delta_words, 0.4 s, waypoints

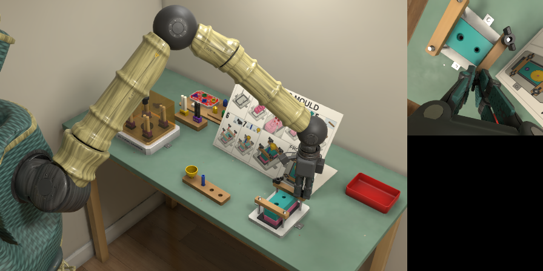R 307 1131 1208, 0 100 1, 35 -1 94, 13. Base. Camera 1230, 0 60 80, 100 0 0

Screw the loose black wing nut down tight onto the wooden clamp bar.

R up 2 cw 53 close 12 B500500500
